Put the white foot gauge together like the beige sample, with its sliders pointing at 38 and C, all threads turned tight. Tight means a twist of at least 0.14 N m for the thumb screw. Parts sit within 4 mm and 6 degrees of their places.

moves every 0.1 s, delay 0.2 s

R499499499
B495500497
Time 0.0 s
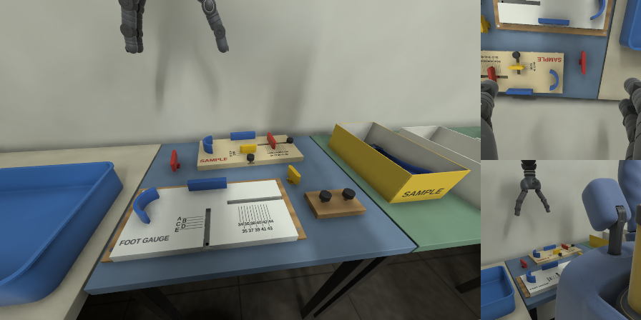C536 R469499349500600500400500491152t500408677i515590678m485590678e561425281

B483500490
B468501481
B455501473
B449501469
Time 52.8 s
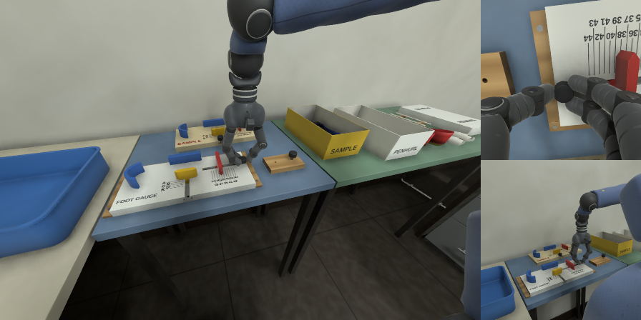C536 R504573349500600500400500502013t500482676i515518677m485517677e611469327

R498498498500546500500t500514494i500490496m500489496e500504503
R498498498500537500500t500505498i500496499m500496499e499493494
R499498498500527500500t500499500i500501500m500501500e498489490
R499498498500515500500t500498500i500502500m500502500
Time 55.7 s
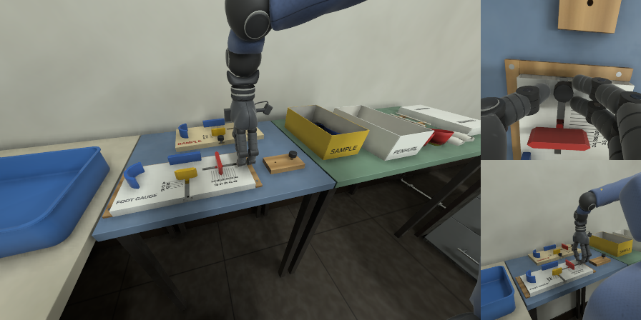C536 R503572350500600500533500406026t500475677i515523678m485523678e606457317

R498499498500453500500
R498499498500452500500e497494494
R499499498500452500500
R499498497501452500500e498494493
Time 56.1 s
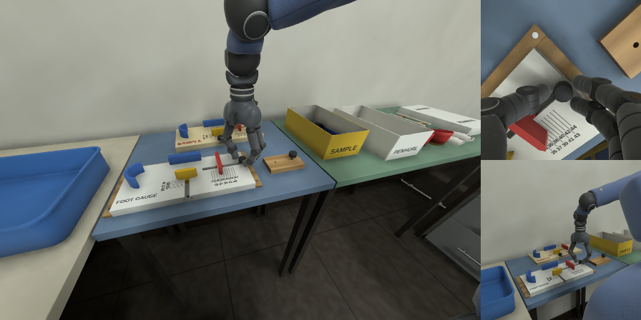C536 R502572349500600500592500460026t500475677i515523678m485523678e603453314

R500499497500452500500
R500499497500452500500t500501500e498494493
R499499498500453500500t500506500i500495500m500495500
R500499498500452500500e497494493
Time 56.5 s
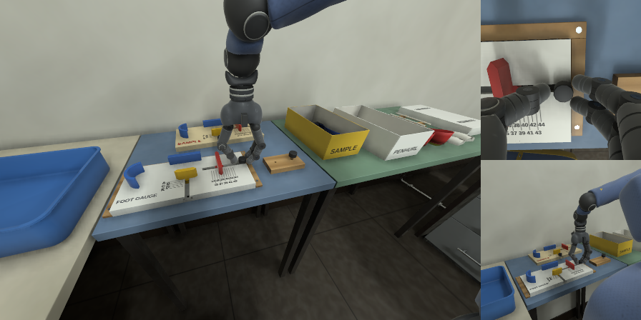C536 R503572349500600500595500532026t500475677i515523678m485523678e602449310

R500499498500456500500e502501500
R500499498501463500500t500502499i500499500m500499500e508509509
R500499499500478500500t500507497i500495498m500495498
R499499499500500500500t500512495i500491497m500492497
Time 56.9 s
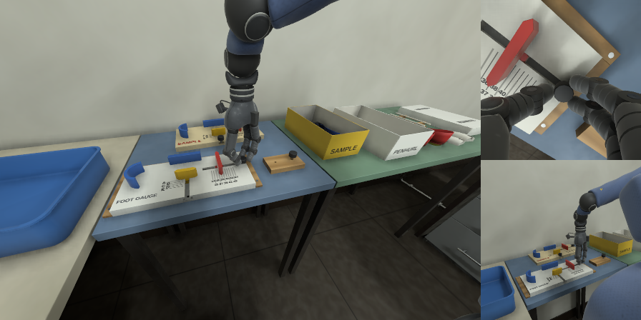C536 R503572348500600500553500585017t500480677i515520678m485520678e602449310

R498499499500521500500t500509497i500494498m500495498
R498499500500536500500t500508497i500494498m500494498
R498499501500544500500t500509497i500493498e503508507
R499499501500547500500t500510496i500492497m500492497
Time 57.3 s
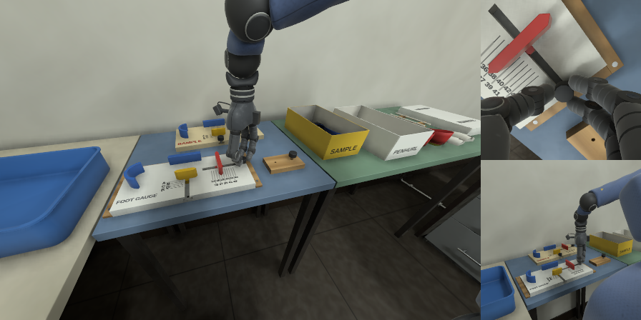C536 R503572348500600500561500580015t500482676i515519678m485519678e603452313

R499499500500547500500t500512495i500491497m500491497e504507508
R499499500500547500500
R499499500500546500500t500513495i500490497m500491497
R500499501500547500500e504508506
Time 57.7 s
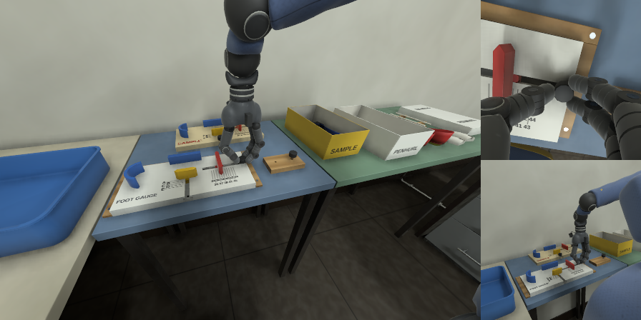C536 R502572349500600500596500529014t500482676i515518677m485518677e604454315

R500498500500547500500
R500498500500547499500
R500499500500547500500e503507506
R500499500500547500500t500512496i500492497
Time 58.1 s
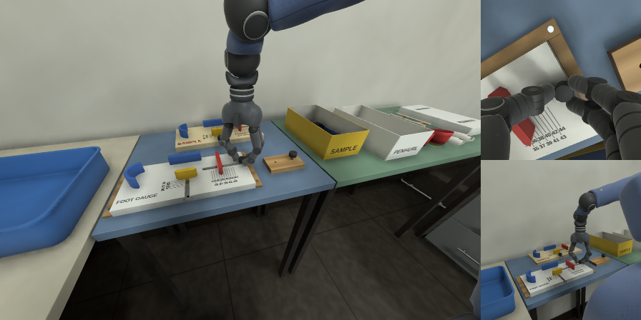C536 R503572349500600500587500452014t500482676i515518678m485518677e606458319

R501499500500546500500e505507506
R501499500500545500500t500511496m500493498e502502501
R501499499500546500500t500510496e501500498
R501499499500546500500t500509496i500492497m500493498
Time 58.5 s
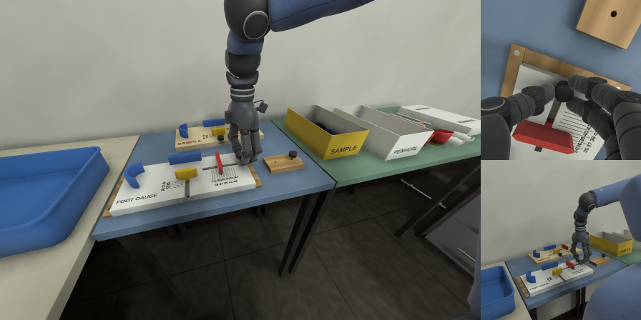C536 R503573349500600500543500410014t500482676i515518678m485518677e607460320

R501499499500546500500i500493498m500494498e504507505
R500499498500546500500t500509497
R500499498500547500500e503507506
R500499498500547500500
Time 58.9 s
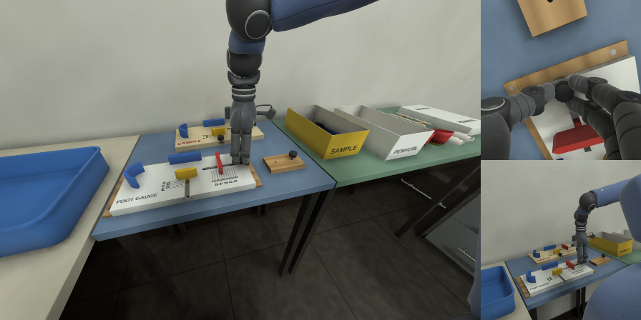C536 R504572350500600500466500406014t500482676i515519678m485518678e608461321

R500499498500547500500e503507505
R500499498500547500500
R499499498500547500500t500508497i500494498e503507505
R499499498499547500500t500507497m500495498
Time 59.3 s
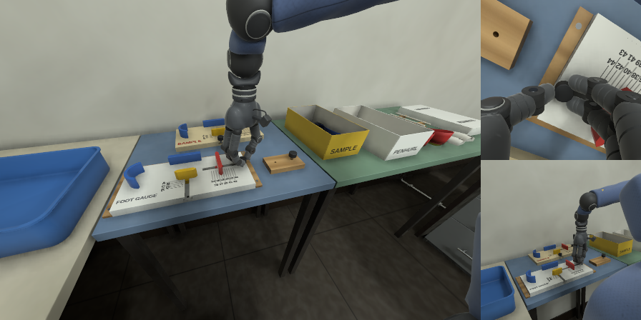C536 R504572349500600501417500445014t500482676i515519678m485518678e609463322

R499499498500547500500e503507506
R499499498500546500500i500495498
R498499498500547500500t500508497i500494498e502506505
R498499498500547500500
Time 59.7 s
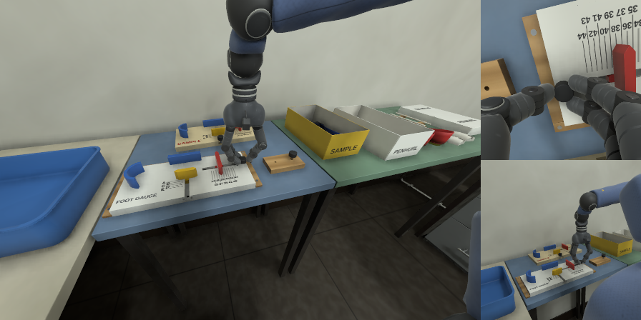C536 R504572349500600500401500513014t500481676i515518678m485518677e610466324

R498499498500539500500t500504498i500497499m500498499e500497496
R498499498500529500500t500499500i500501500m500501500e499488489
R498499498500517500500t500498500i500502500m500502500
R499499499t500497500i500503500m500503500
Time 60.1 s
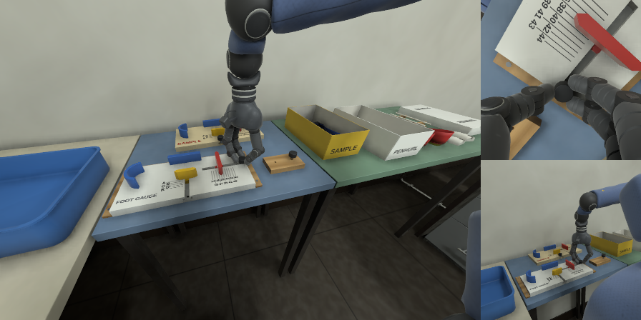C536 R504572348500600500434500575015t500481676i515518678m485518677e609464323

R500499500500501500500t500497500i500504500m500503500
Rt500497500m500503500
Rm500501500
Rt500498500m500501500
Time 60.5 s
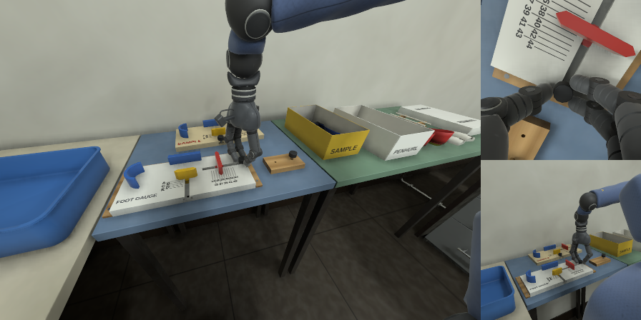C536 R504573348500600500442500582022t500478676i515522678m485522677e609464323

hold
hold
R499499499500486500500e501499498
R499499499500472500500
R500499500500463500500e501496496
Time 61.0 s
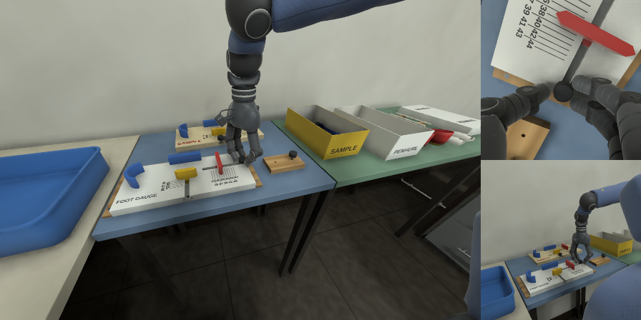C536 R504572348500600500440500580025t500475677i515523678m485523678e609464323

R500499501500457500500
R500498500501455500500e500495495
R500498500501455500500
R500498500500454500500e499495495
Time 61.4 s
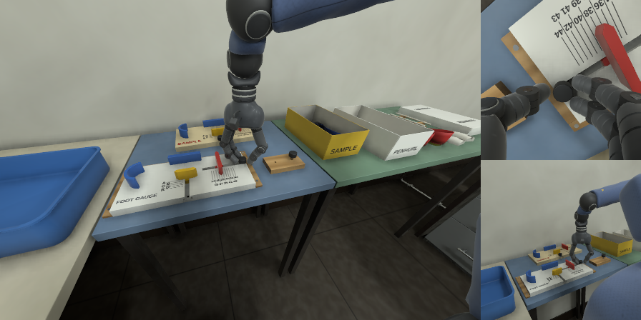C536 R504573349500600500403500524025t500475677i515523678m485523678e608461321

R499499501500453500500
R498498500500453500500e498495496
R499499500500452499500
R498499500501452500500e497494495
